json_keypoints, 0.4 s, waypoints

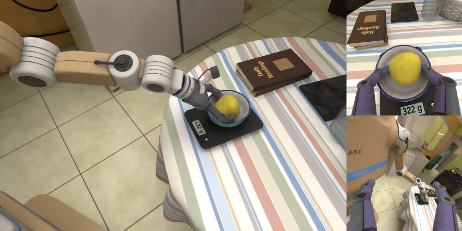R 260 71 1101, -47 83 -29, 73 56 40, 126, tips 0 -74 146, 0 74 147. L 452 632 673, 54 45 -71, 64 -77 0, 62, tips 0 41 146, 0 -38 146. Camera 599 183 1228, -37 51 -78, 87 48 -10
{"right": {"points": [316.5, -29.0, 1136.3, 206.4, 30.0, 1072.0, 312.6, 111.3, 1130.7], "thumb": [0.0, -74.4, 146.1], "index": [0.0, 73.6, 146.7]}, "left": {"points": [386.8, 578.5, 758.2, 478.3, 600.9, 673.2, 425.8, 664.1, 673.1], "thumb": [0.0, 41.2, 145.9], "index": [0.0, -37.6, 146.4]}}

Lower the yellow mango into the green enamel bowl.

{"right": {"points": [316.4, -28.8, 1136.3, 206.3, 30.2, 1072.0, 312.5, 111.5, 1130.8]}, "left": {"points": [386.7, 579.4, 759.3, 480.6, 598.5, 674.2, 422.9, 667.9, 674.0], "thumb": [0.0, 46.2, 145.9], "index": [0.0, -42.6, 146.8]}}
